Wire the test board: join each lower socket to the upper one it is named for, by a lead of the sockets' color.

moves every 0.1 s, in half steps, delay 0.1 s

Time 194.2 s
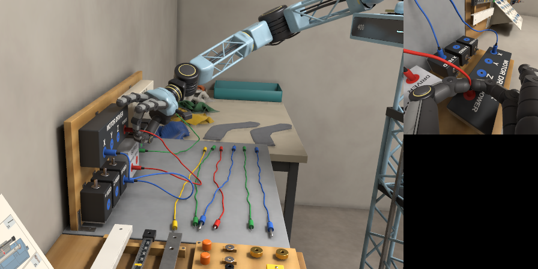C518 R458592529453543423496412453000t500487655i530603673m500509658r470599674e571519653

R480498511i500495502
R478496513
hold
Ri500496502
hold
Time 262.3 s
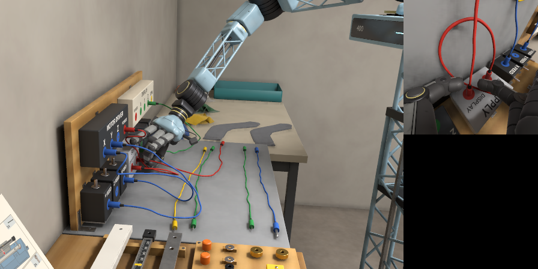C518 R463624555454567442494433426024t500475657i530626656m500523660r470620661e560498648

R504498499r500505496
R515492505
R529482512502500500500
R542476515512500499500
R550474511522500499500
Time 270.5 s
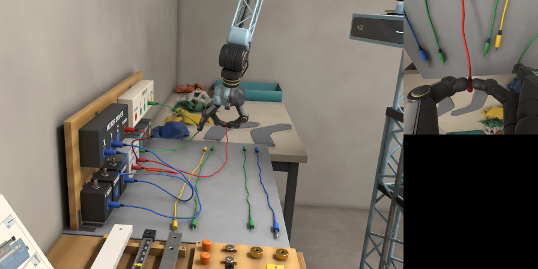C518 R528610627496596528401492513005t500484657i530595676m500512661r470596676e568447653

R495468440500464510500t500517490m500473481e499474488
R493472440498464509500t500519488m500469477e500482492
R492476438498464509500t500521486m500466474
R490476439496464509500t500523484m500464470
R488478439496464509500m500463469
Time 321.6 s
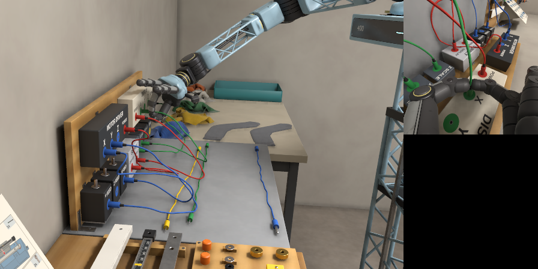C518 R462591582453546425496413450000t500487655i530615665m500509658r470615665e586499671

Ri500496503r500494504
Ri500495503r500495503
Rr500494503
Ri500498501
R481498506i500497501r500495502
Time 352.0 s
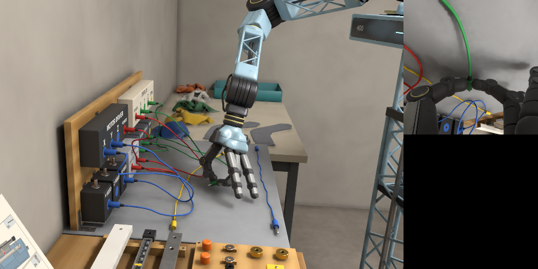C518 R516628532477595476568498427005t500483657i530618663m500511660r470611668e559506646

Rt500513492i500492506m500476484r500492505
Rt500510494i500492505m500481488r500492505
Ri500492505r500494503
R502496502i500492505r500497501
R511472514497502497500i500493504
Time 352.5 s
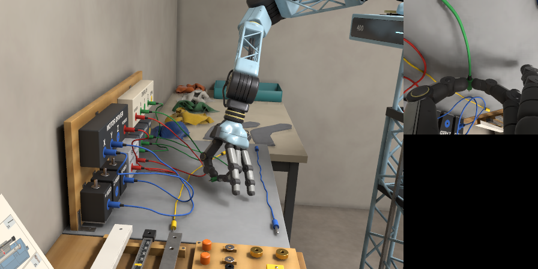C518 R517626533477595477568498427005t500483658i530606671m500511661r470600674e559504646

R521446530492506494500r500498501e530458542
R529426547490508490500t500512493i500498501m500480486r500496501e549444563
R533422562485512489500i500498501
R526432578482518486500t500514491m500476483r500497501
R520446590478522483500t500516490m500473480e591438576
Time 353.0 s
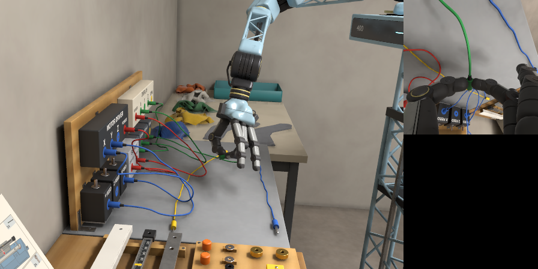C518 R523610544482594470562487422005t500483657i530600675m500511661r470596676e569492659

R514456597476524483500t500518488m500470477r500499501e603450575
R512462600474526483500t500520486m500467473e610460571
R508464599474526485500t500522484i500499500m500465470e613474565
R505466595475526487500e620496559
R496468591473526488500t500524484i500499500m500463469e624524552
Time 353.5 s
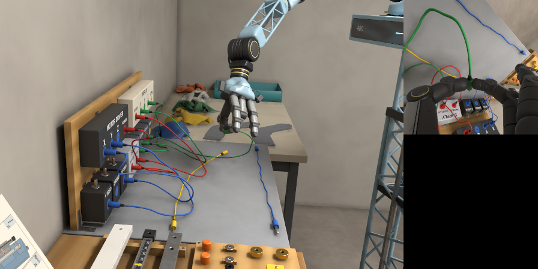C518 R527598569486587453539462416005t500483657i530598675m500511661r470595676e596480678

R486472585471526490500i500498501e620552541
R470476576471526490500e600568527
R457482565472524492500i500497501m500463468e577580513
R436486553472524494500e549588501
R420490545470524494500
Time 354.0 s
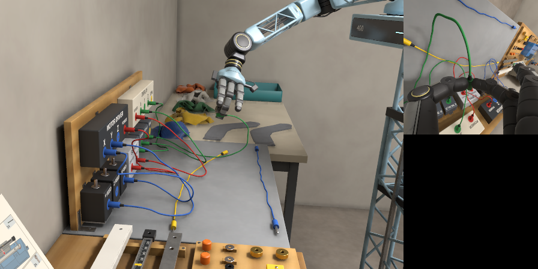C518 R520591588480574436516438423005t500483658i530595676m500511661r470595676e624493687

R408494537472524496500
R404498530475522497500
R408498521479520499500e472568476
R413500515484516500500
R418500510488514501500
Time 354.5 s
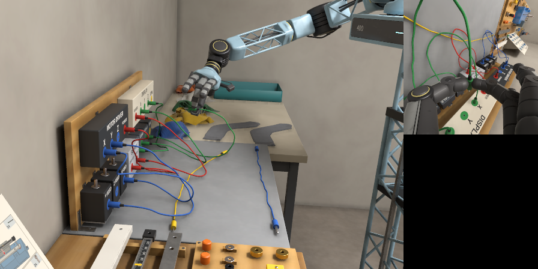C518 R496589596469559425500421438005t500483658i530594676m500511661r470595676e624514683

R423502505492510502500
R429502502494508501500
R436504500496508501500
R459502499498506500500e477512487
hold
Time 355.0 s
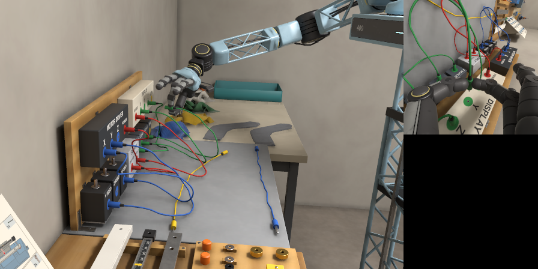C518 R476590598463553424495417444005t500483658i530594676m500511661r470595676e612521677

Rt500522485m500464470r500499500
Rt500519487i500496502m500468474r500496501
Rt500516489i500492503m500472479r500493503
Rt500513492m500477484r500493503
Rt500511493i500498501m500479486r500498501
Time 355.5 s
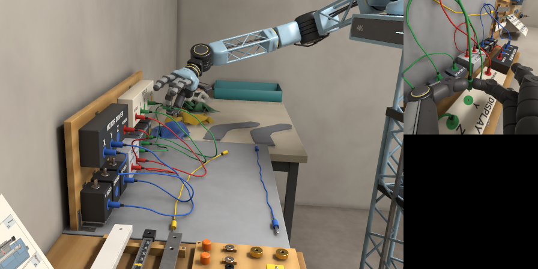C518 R476590598462553424495417444005t500483658i530589678m500511661r470590678e611522676

Ri500503499r500503499
Ri500505498r500505498
R486498503502498498500
R470498505503496497500i500504498r500503498
R460498505503496495500
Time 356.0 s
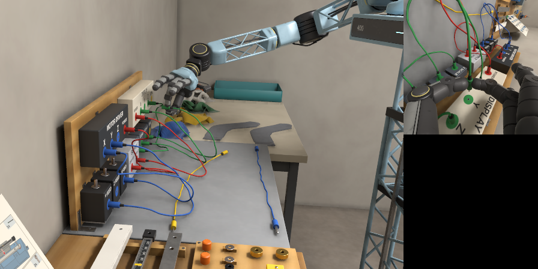C518 R474589598464554424495417444005t500483658i530592677m500511661r470592677e609521676

R461498507503496495500
R468498505503498497500
R473502500
R480504494502500500500t500513493m500479487r500501500
R484504493t500515491m500476484
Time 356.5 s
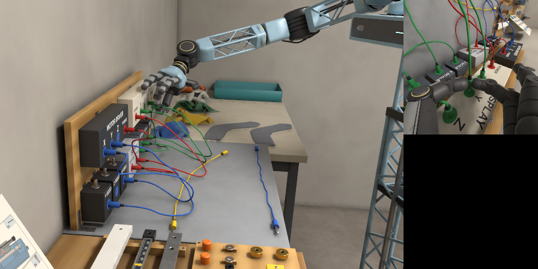C518 R465590599467557424494419442005t500483658i530594676m500511661r470594676e599519672

R487502495t500517490m500473481
R487502497t500520488m500469477
Rt500522486m500467474
R494500499t500524484m500464470
Rt500525482m500462467
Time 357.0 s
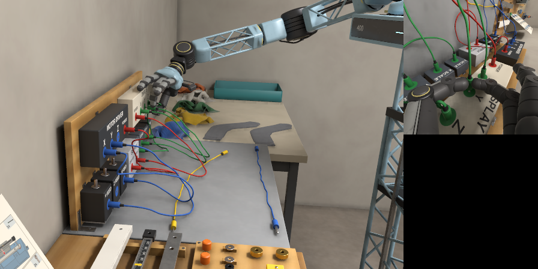C518 R463590598467557425494419442004t500484658i530594676m500511662r470595676e595519670

hold
hold
R495498503
R493496504
R489496505e488508492
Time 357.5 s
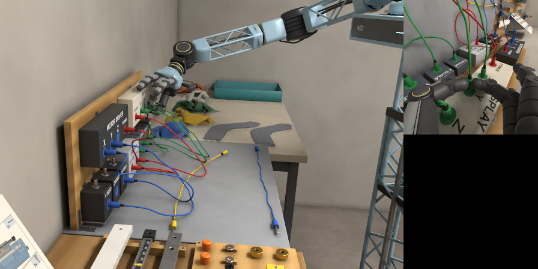C518 R462590598467557425494419442004t500484658i530594676m500511662r470595676e595519670

R487498505e490506492
R490498502
hold
hold
hold
Re490488500
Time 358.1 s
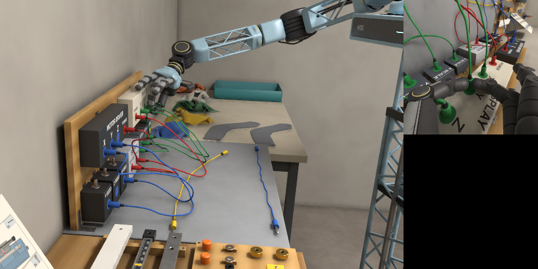C518 R461590598467557425493419442004t500484659i530594676m500511662r470595676e594520669

Re486474503
Re484468504
Rt500525482e484468502
R496498501t500520486i500506497m500468474r500506497e486472501
R500500500500500500500t500508494i500519490m500487489r500518490e495478503
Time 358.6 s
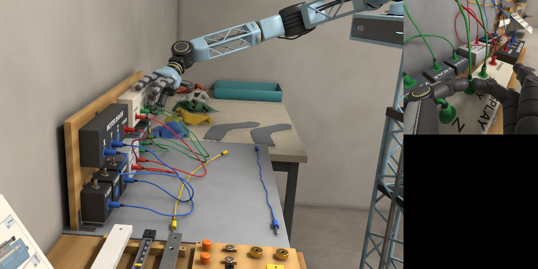C518 R461590599467557425494419442004t500484659i530594676m500511662r470595676e592514670

R502500500t500496499i500528483m500505497r500520488e497486503
Rt500494500i500521486m500509498r500516490
R510498498t500493500i500513489m500510499r500514490
R520500496t500494500m500507501r500510492
R521502495495504505500t500496500i500503497m500502501r500507494
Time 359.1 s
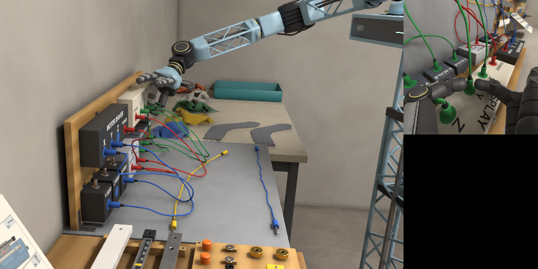C518 R462590598467557425494419442016t500479658i530620661m500518659r470617663e592511671

R513504495488510511500t500498500i500503497r500504497
R507506494482514512500t500501500i500503497
R503506493482516512500i500503497e549562501
R501506494488512509500i500503497
R500502498495506505500
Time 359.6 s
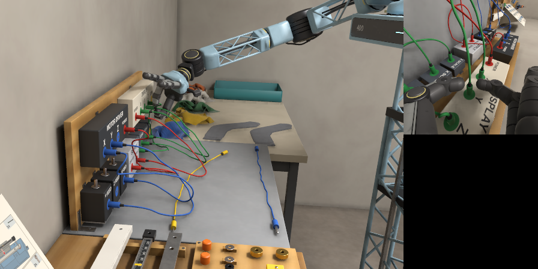C518 R465591597456546423495413451021t500477658i530617664m500520660r470625657e603522673

Ri500505496
Ri500506495
hold
Ri500505496
Ri500505496
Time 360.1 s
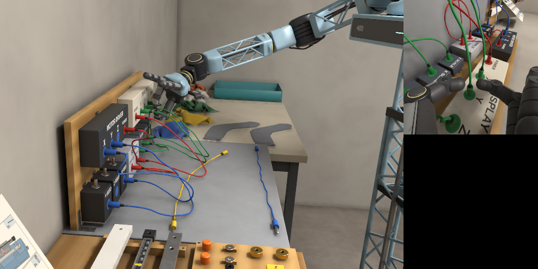C518 R465591596453543423496412453020t500477658i530619662m500520660r470625657e605524673

R500498500i500505496
Ri500503497
hold
hold
Rt500503500m500497499
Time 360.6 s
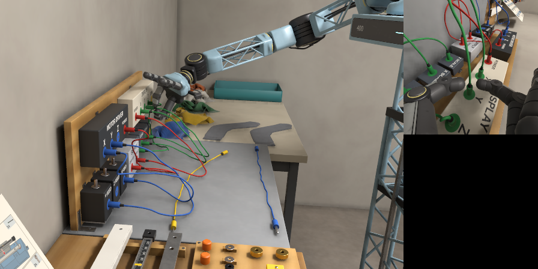C518 R465591597453543423496412453020t500477658i530624658m500520660r470625657e605524673

Rt500505500m500495499
Rm500495500
Rt500504500m500495500
Rt500503500m500495500
Rt500503500m500495500
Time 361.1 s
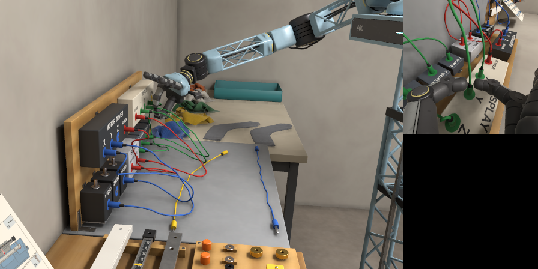C518 R465591597453543423496412453009t500482658i530624657m500514660r470625657e605524673

Rt500504500m500495500
Rt500504500m500495500
Rt500502499m500496498
Rt500511493i500495504m500481488r500497503
Rt500520486i500493506m500469476r500493506
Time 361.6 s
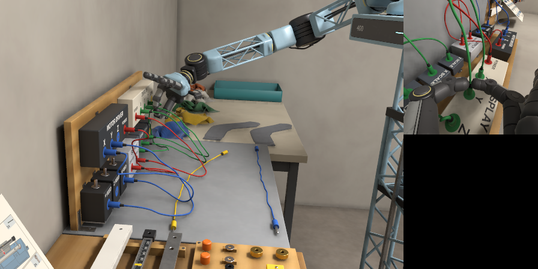C518 R465591597453543423496412453002t500485658i530624657m500510660r470625657e605524673

Rt500523483i500492506m500465470r500492506
Ri500492506m500466471r500492506
Rt500522485i500492506m500466472r500492506
Ri500492505r500492505
Ri500492505r500492505
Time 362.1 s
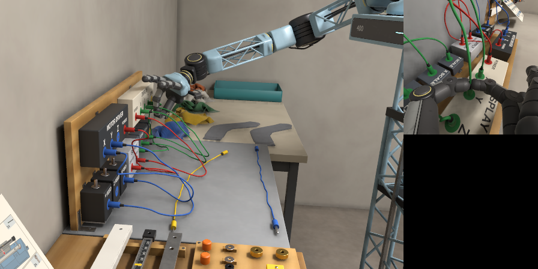C518 R465591596453543423496412453000t500487656i530613666m500509659r470613666e605524673

R498500500i500492505r500492505
R494500501i500492505r500492505
R488500501i500492505r500492505
R484498502i500492504r500492504
R480500502
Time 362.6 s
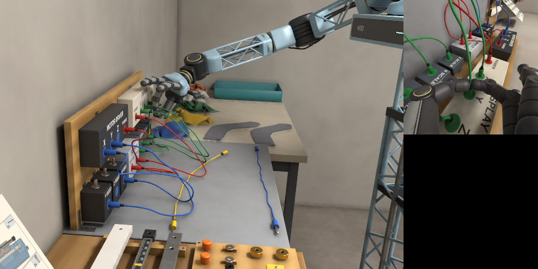C518 R464591596453543423496412453000t500487656i530600674m500509659r470601674e604524672

R480500502
R480500502i500497501r500497501
hold
hold
R480498504
R479498505
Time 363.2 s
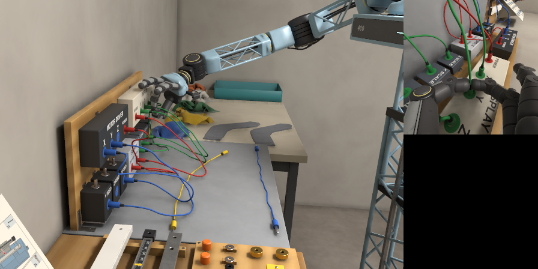C518 R463591596453543423496412453000t500487656i530594676m500509658r470595676e603525672

R477498505
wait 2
R488498503t500519488i500503499m500469477r500503499
R500498500t500508495i500514493m500485490r500514493
R500498500t500494500i500519489m500505499r500522488
Rt500489502i500521487m500513501r500521487
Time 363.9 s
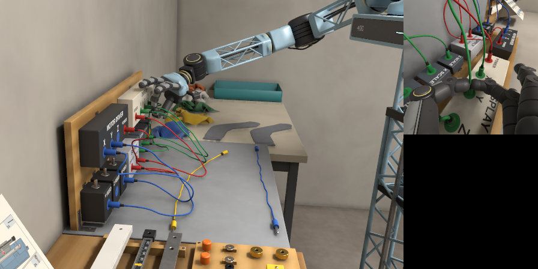C518 R463591597452543423496412453000t500486656i530599674m500509659r470599674e604524672

Rt500489503i500518487m500515502r500514490
Rt500491502i500512491
Rt500497501m500504501r500505495
R504500501r500505496
R516496507t500501500i500501499m500499500r500505496
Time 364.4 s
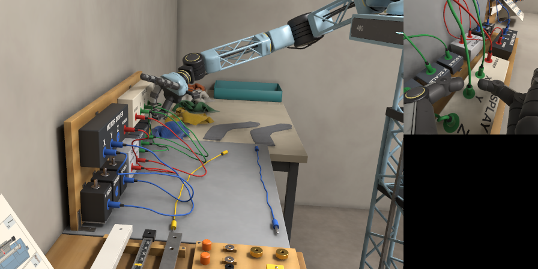C518 R463591596453543423496412453025t500475658i530624658m500523660r470621661e603524672

R532490513502500500500m500499500r500503497
R547484518512500499500r500503497
R553482517524500499500
R550482513528500498500e512392536
R543486511530500495500e502392526
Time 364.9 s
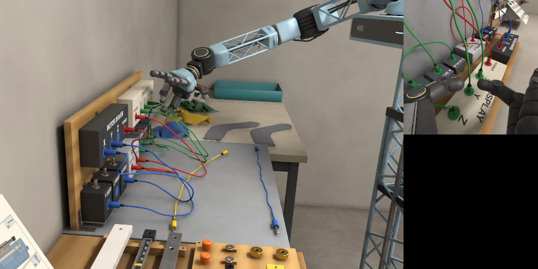C518 R472588600453550427496416445023t500476658i530623658m500522660r470624657e610514679

R539488508528500496500e494390518
R536488506526500496500e484380510
R536490506524502497500
R534492507522502497500
R534496507520504498500
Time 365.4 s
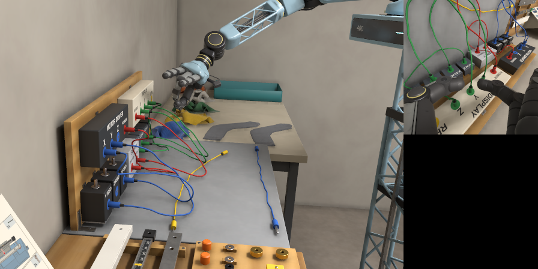C518 R482586603453567443493432427023t500476658i530623658m500522660r470624657e608483683

R534498507518508496500
R531500503516510496500
R531500503514510497500
R534504505514512497500
R536506506512514497500
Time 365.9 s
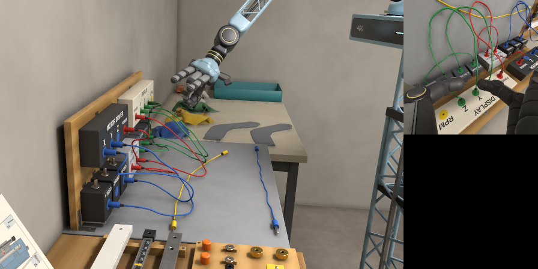C518 R491586605451576457486444418023t500476658i530623658m500522660r470624657e598452675

R538506504512516497500
R543508507511520495500e426410408
R549510509513526495500e430424407
R558516512515532495500e432440409
R564518512517534494500e431452405
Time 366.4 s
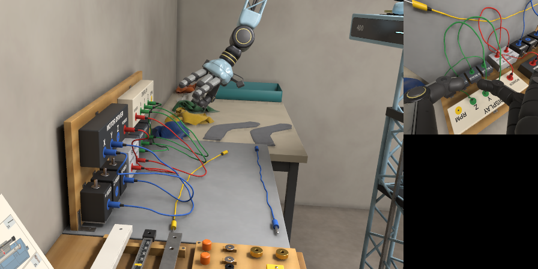C518 R502587608447580474470453417023t500476658i530623658m500522660r470624657e580427654

R564518510517534492500
R564518510516536490500
R561518509514536491500
R557518508514536491500
R550520505512536489500e447506430
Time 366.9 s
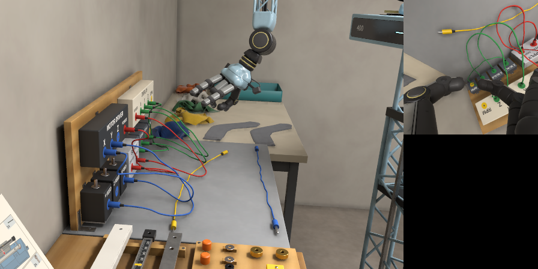C518 R518591612447585501442465426023t500476658i530623658m500522660r470624657e565419632

R541522501512536489500e450512433
R534526498510536490500e450518431
R528526496508536490500e451520429
R519526494508536490500e454520431
R513526493506536490500
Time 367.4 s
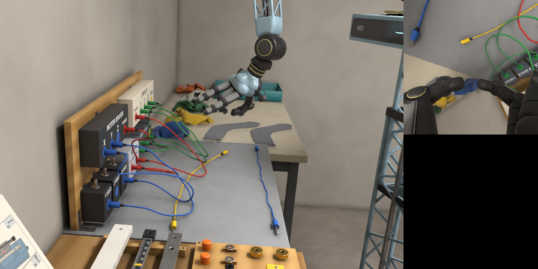C518 R529596614458587525419476446023t500476658i530623658m500522660r470624657e553422616

R508528490506538490500
R506530488504538491500
R499530488504538491500
R495528489502538491500
R493530485502536491500e472524441
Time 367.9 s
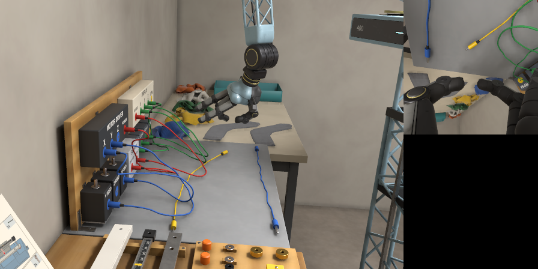C518 R531603613475588541404484476023t500476658i530623658m500522660r470624657e543428600

R491530486502536491500
R489528486502538491500
R487528487501538494500
R487528489501536494500
R488528490500536492500
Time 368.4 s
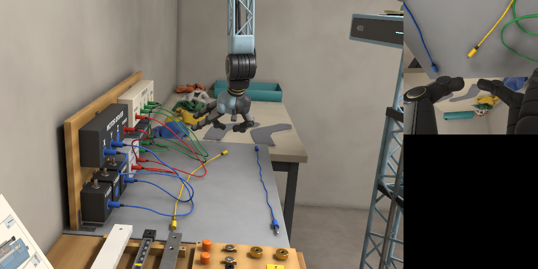C518 R528610610496588547401491510023t500476658i530623658m500522660r470625657e537434585

R487528489498536492500
R489528488499538494500
R492522492499532494500
R495512495499518496500
hold
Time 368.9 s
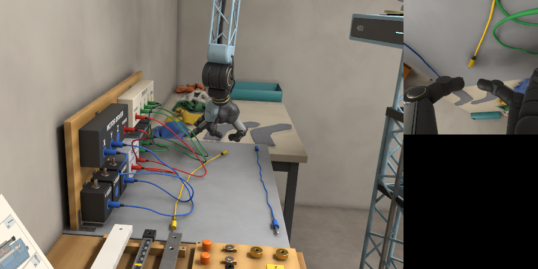C518 R526618607517588544409497541023t500476658i530623658m500522660r470625657e534444590

hold
hold
R495524505500508502500
R490550510500514500500
R492558510500514500500
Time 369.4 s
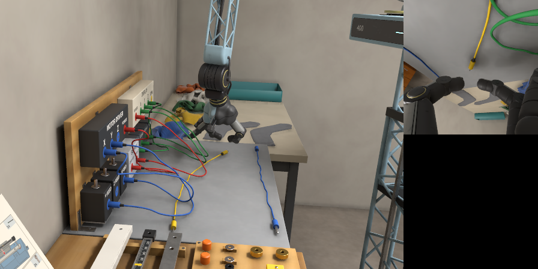C518 R525620607519588543411497546023t500476658i530623658m500522660r470625657e534446591

R494550508498510500500
R498540502
R500530502500502502500
R500518500
Ri500498502
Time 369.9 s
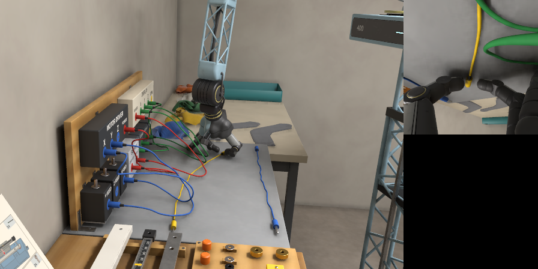C518 R524632609522588541415496553023t500476658i530626656m500522660r470625657e532458594

Ri500498502
Ri500498501
Rt500501500m500498500
Rt500504500i500499501m500495500
hold
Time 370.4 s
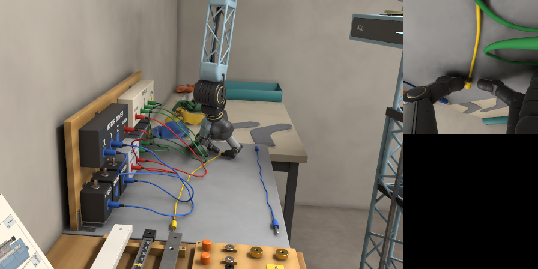C518 R524632609520589542415495553023t500476658i530625656m500522660r470625657e532459593

Rt500504500m500495500
Rt500503500i500499501m500495500
Rt500503500m500495500
Rt500503500m500495500
Rt500503500m500495500
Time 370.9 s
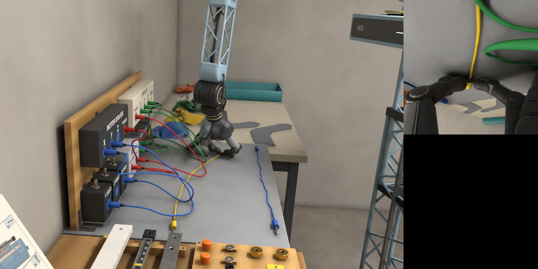C518 R524632609521588542415495553011t500481657i530627655m500515660r470625657e532459593

Rt500504501m500499500
Rt500507496i500496504m500487492r500497503
Rt500515490i500493506m500474481r500493506
Rt500521484i500490508m500466471
Rt500521485i500491508m500466472r500492506
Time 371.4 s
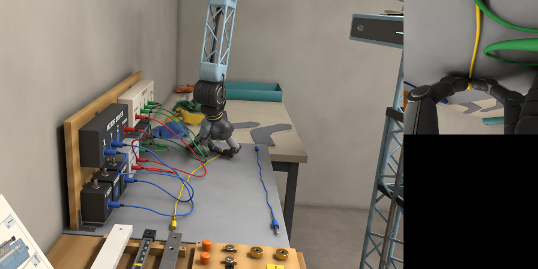C518 R524632609521588542415495553006t500483657i530627655m500512660r470622659e532459593

Rt500523484i500493506m500464471r500492506
Ri500493506r500492506
Ri500493506r500492505
Rr500492505
Rr500492505
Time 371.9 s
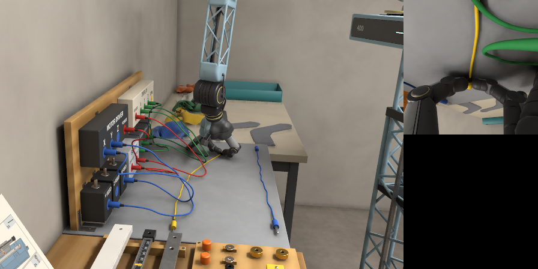C518 R523632609520589542415494553005t500483658i530625656m500512660r470610668e532459593

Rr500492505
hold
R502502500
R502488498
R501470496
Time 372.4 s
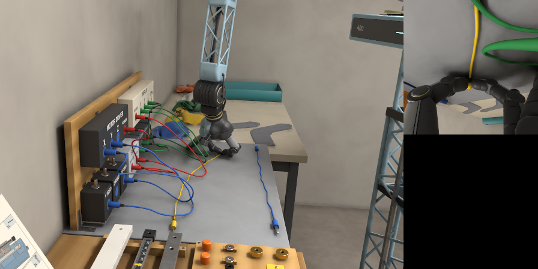C518 R523632609520589542415495553005t500483658i530625656m500512660r470600674e532458593

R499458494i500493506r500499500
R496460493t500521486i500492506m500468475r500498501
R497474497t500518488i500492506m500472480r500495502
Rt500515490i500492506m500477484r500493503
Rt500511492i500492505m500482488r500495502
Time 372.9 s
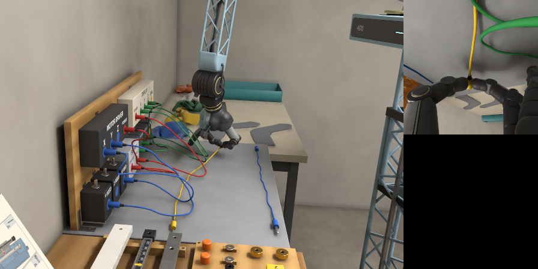C518 R523624608522588541415496553005t500483658i530614666m500511661r470598676e533451595

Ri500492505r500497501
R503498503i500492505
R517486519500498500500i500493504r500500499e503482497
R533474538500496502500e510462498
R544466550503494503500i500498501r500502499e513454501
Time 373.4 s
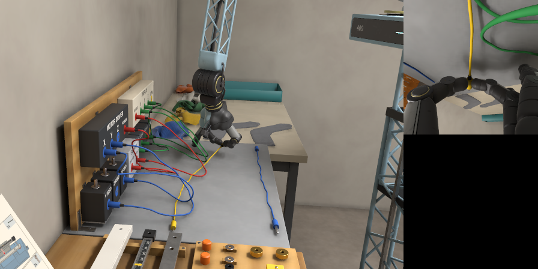C518 R524623609522588542415497552005t500483658i530602673m500511661r470592678e534450595

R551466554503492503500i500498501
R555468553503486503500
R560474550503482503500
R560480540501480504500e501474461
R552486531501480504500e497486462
